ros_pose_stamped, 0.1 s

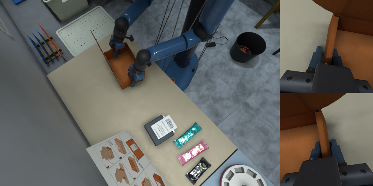R 499 -61 785, 42 1 -91, 0 -100 -1, 26. L 499 177 783, 42 1 -91, -2 -100 -2, 26. Base. Camera 595 531 1617, -12 -31 -94, -87 50 -5
right_pose: {position: {x: 0.4989, y: -0.0614, z: 0.7847}, orientation: {x: -0.976, y: 0.002, z: -0.217, w: 0.004}}
right_gripper: {position: 0.0263}
left_pose: {position: {x: 0.4986, y: 0.1768, z: 0.7833}, orientation: {x: -0.976, y: 0.014, z: -0.216, w: 0.010}}
left_gripper: {position: 0.0259}
base: {forward: 0.0000, left: 0.0000, turn_left: 0.000}

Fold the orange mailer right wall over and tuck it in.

right_pose: {position: {x: 0.4993, y: -0.0600, z: 0.7854}, orientation: {x: -0.974, y: 0.002, z: -0.227, w: -0.001}}
right_gripper: {position: 0.0223}
left_pose: {position: {x: 0.4991, y: 0.1782, z: 0.7740}, orientation: {x: -0.975, y: 0.014, z: -0.223, w: 0.009}}
